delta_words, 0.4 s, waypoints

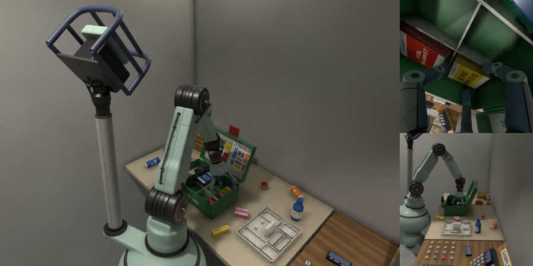R 105 894 947, 23 93 -29, 74 2 67, 71, tips 0 -43 146, 38 22 146, -37 22 147. Base. Camera 962, -1 51 86, 100 1 0

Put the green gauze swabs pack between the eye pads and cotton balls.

R left 30 up 50 away 40 cw 1 open 15t500493500i506503500m492504500 B500500500
